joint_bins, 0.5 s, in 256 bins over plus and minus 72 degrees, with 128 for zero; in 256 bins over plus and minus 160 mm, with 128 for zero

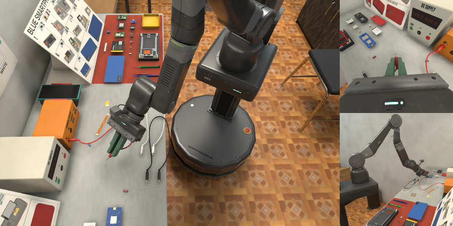R joints 15 57 102 -11 -30 5, 624 -200 74, 76 -11 -64, -14 -99 0, 8. Torso joints 488. Base. Camera 799 92 751, -49 -26 -83, -49 87 2

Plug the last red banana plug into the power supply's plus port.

120 128 120 186 118 100 0 128 128 128 128
